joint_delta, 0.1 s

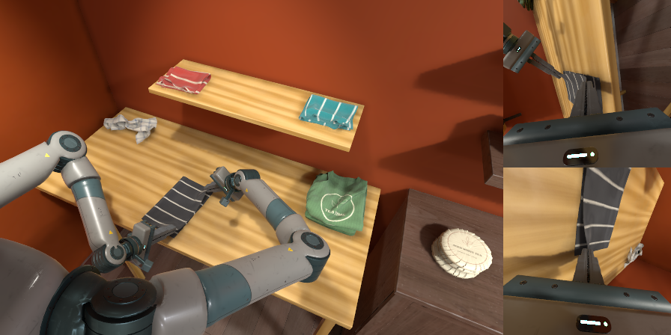R joints 55 46 -74 91 -87 40 -132, 677 -154 31, 29 66 -69, 21 66 72, 2. L joints 77 -2 -133 125 6 -98 39, 471 -81 31, 77 -28 -58, -55 17 -82, 2. Torso joints 740. Base. Camera -31 -462 983, 66 13 -74, 21 -98 2

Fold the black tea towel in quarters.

R501498499502496499506498 L500502498501497501500498 B500500500
